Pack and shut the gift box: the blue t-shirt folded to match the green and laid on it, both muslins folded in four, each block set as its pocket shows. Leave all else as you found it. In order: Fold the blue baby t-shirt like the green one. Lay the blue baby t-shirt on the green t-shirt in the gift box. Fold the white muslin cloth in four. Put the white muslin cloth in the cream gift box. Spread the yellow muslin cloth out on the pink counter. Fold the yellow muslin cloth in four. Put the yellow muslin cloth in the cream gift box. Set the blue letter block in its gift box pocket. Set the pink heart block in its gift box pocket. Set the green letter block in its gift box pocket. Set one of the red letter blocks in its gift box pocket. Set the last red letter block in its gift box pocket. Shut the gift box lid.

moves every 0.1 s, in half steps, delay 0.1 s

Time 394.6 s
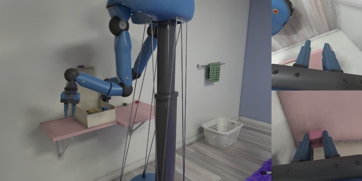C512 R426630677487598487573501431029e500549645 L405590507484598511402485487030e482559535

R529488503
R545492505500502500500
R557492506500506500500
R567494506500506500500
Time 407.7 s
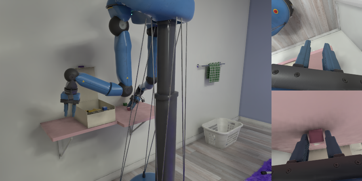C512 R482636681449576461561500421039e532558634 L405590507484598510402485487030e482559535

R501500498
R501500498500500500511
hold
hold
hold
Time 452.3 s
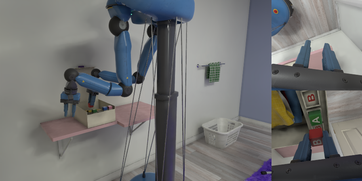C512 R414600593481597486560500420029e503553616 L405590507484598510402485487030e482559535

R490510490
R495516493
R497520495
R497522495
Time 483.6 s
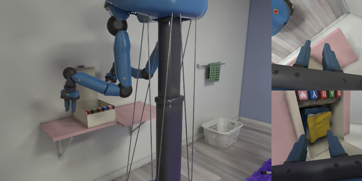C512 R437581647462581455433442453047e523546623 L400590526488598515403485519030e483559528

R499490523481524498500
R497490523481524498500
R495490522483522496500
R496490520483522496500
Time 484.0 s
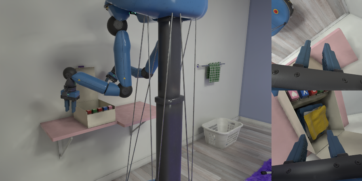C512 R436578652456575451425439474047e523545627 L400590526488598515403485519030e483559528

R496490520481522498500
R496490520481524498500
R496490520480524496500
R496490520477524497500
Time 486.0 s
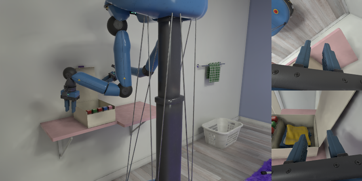C512 R427570674421542455444479580047e526541636 L400590526488598515403485519030e483559528

R488496505480518499500
R489496504480516499500
R494498501487508500500
hold
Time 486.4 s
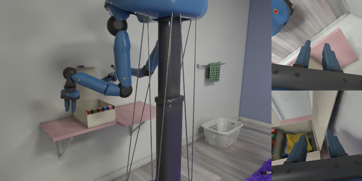C512 R424570675417536458453491588047e525541636 L400590526488598515403485519030e483559528

hold
R503498497
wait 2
R504498495
R504496495
hold
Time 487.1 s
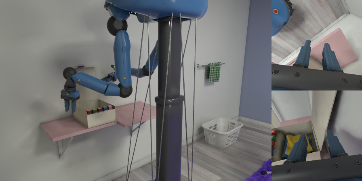C512 R424569675417536458453491588047e526541636 L400590526488598515403485519030e483559528

hold
hold
R496498499490508500500
R489498501483514499500
R487498500482514500500
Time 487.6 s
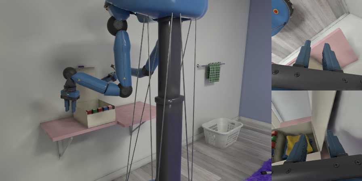C512 R423569675415534460456496590047e525541636 L400590526488598515403485519030e483559528

R490498500482512500500
R493498499484510500500
R494496501490508500500
R498498499494504501500
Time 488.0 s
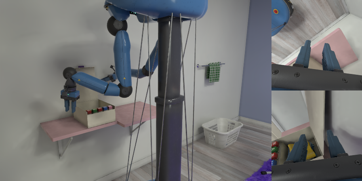C512 R420569676412530463464507593047e525541635 L400590526488598515403485519030e483559528

hold
hold
hold
R497500497
R491502498498500499500
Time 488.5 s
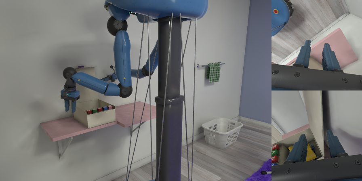C512 R420569676411529464465508593047e525541636 L400590526488598515403485519030e483559528

R487502497
R484502497
R485504496
R485502493498500499500
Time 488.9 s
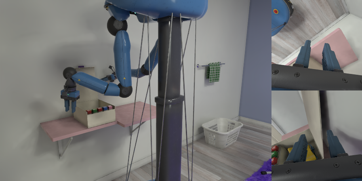C512 R416570676412529463465509593047e522539637 L400590526488598515403485519030e483559528

R486500489
R489500486
R487500484
R484498482
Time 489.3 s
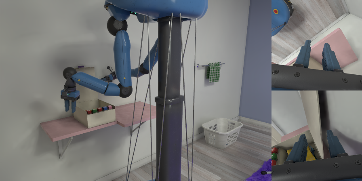C512 R412570675412529463465510593047e519537637 L400590526488598515403485519030e483559528

R484498482
R486498483
R490498487
R496498489
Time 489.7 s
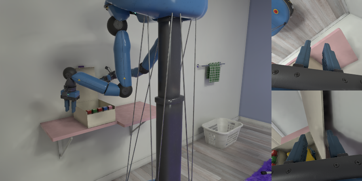C512 R408570672412529463465510593047e517536636 L400590526488598515403485519030e483559528

R499498492
hold
hold
hold
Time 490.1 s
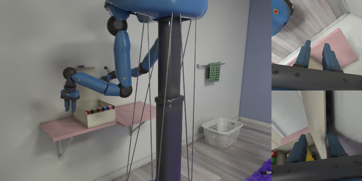C512 R407570671412529463465510593047e517536636 L400590526488598515403485519030e483559528

R507498495502500501495
R505498494503498503491
R505498494503498503500
R505494494503498503488
R508496491503498503500
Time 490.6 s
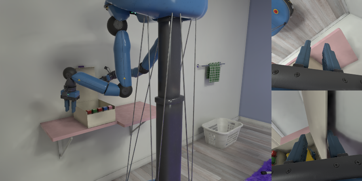C512 R408570671412529463464508593036e517537636 L400590526488598515403485519030e483559528

R508496491505498504497
R506496492505496504500
R506496492505496504496
R508496491505498504500
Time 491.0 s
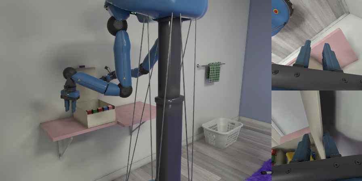C512 R408570670412528462461504592028e518537635 L400590526488598515403485519030e483559528

R508496491505496504500
R508496491506496505500
R509494492506496505495
R510496490503494505500
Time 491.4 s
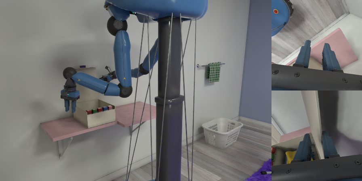C512 R409569669412526461459499591023e519539635 L400590526488598515403485519030e483559528

R508494491503494505497
R508494491505494507500
R509494489508494506497
R512494489506494505500
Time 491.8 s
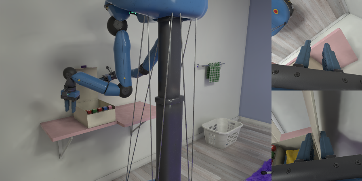C512 R411568667413524457455494589017e519539635 L400590526488598515403485519030e483559528

R513494487506494505500
R513492485508494506500
R514492483509494508500
R516494480511494509500
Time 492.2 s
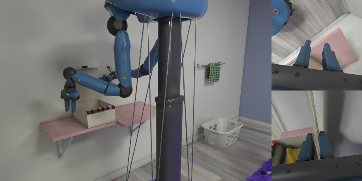C512 R413567665414523455451487586017e521540633 L400590526488598515403485519030e483559528

R518494478511494509500
R517494476511494509500
R516494477511494509500
R515494481508494509500
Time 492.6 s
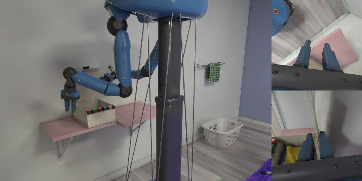C512 R416566661414521453449477583017e524544630 L400590526488598515403485519030e483559528

R513496485506496508500
R508498491505498504500
hold
hold
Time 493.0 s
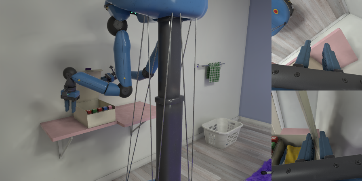C512 R417565659415520452448471580017e525545629 L400590526488598515403485519030e483559528

hold
hold
R506494492502498501500
R511490486505496504500
R515486481506496505500
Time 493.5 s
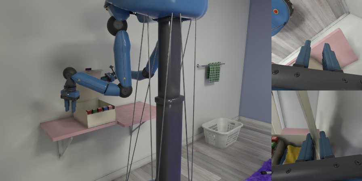C512 R418565657415519451447469579017e526545628 L400590526488598515403485519030e483559528

R516482480506496505500
R516482477506496508500
R517484476508496509500
R519488477508496509500
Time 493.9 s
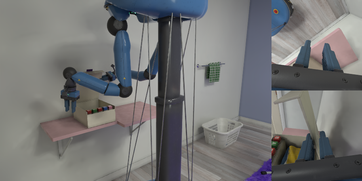C512 R421561653416518449447462576017e529548625 L400590526488598515403485519030e483559528

R519492477509496508500
R517496476509494508500
R519500474508494509500
R522502474508494509500
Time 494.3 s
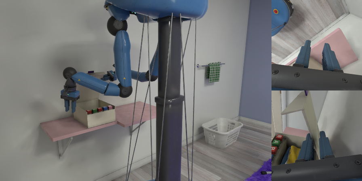C512 R425560648416516448447454571017e533551621 L400590526488598515403485519030e483559528

R522502474510494510500
R520502472510494510500
R521504471511494509500
R522506474511494509500
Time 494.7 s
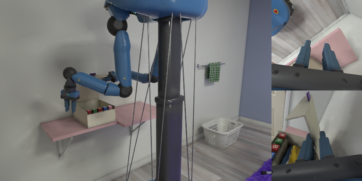C512 R429561643418514445447445565017e536553617 L400590526488598515403485519030e483559528

R520508475510496510500
R519510477511496512500
R519516474514496511500
R517522476514496511500
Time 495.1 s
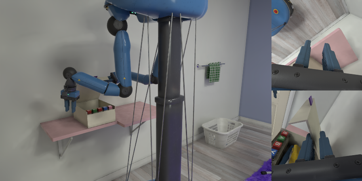C512 R433563638418513444450435558017e540555613 L400590526488598515403485519030e483559528

R519526477512496510500
R518526478512496510500
R516526480514496509500
R515526481515496510500
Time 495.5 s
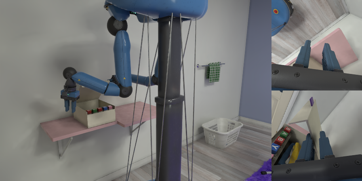C512 R437569633419512443454426549017e543556610 L400590526488598515403485519030e483559528

R516528480515496510500
R515528481514494509500
R515528481512494510500
R514528483512494510500
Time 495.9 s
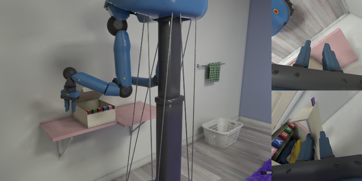C512 R439575630420512441458418539017e545557608 L400590526488598515403485519030e483559528

R514530483514494509500
R513530485514494509500
R511530486514496509500
R512530489514496509500
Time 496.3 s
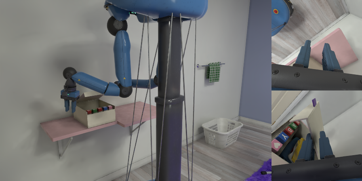C512 R442582627422513439463412529017e546557607 L400590526488598515403485519030e483559528

R512530489514496509500
R510530488515496507500
R510530488515496507500
R509528489514496509500
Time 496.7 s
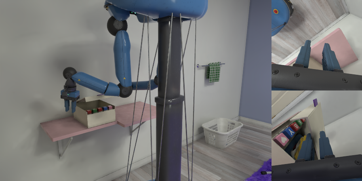C512 R444588624423515438467407518017e547557607 L400590526488598515403485519030e483559528

R508526491512498507500
R506526492511498506500
R508524494511498506500
R507522495511498506500
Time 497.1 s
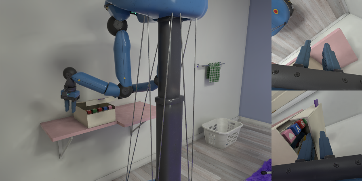C512 R445594623423516438472404509017e547557607 L400590526488598515403485519030e483559528

R505522497511498506500
R505522497509500505500
R505520497508500506500
R504516495506498505500
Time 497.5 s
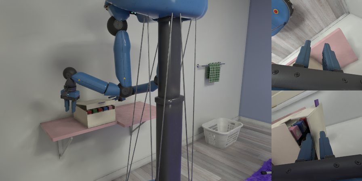C512 R446599623423517439477403502017e547557607 L400590526488598515403485519030e483559528

R503510497506498502500
R503506497504500501500
hold
hold
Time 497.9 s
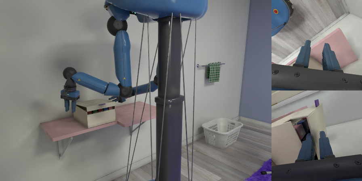C512 R446600622423518439478402500017e546557607 L400590526488598515403485519030e483559528

hold
R504500498502500501500
R504502498
R503506500504500501500
R503506500507500501500
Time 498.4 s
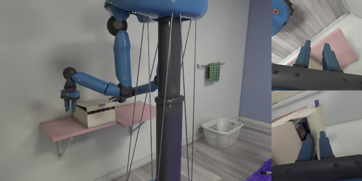C512 R446601623423518439479402498017e546557607 L400590526488598515403485519030e483559528

R504506498507500501500
R504506498506500499500
R504504498504500501500
R504502498
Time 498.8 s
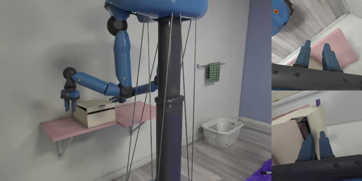C512 R447602623423521440479402493017e547557607 L400590526488598515403485519030e483559528

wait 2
R503500500
hold
R503500500
R504500501
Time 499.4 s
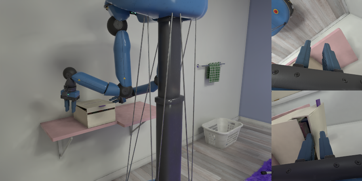C512 R447603623423520440479402493017e547557607 L400590526488598515403485519030e483559528

R507500501
R507500501
R509500502
R507500504
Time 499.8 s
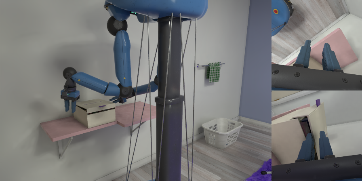C512 R448603624423521440479402493017e547557607 L400590526488598515403485519030e483559528

R507500504
R510500503
R510500503
R510500503501500498503
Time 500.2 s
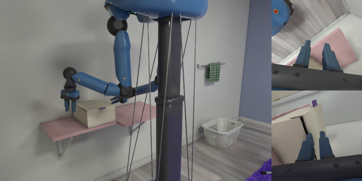C512 R450603625423520440479402493017e548557607 L400590526488598515403485519030e483559528

R513500506501500498503
R516498508500500500506
R520498511
R523496513500500500503
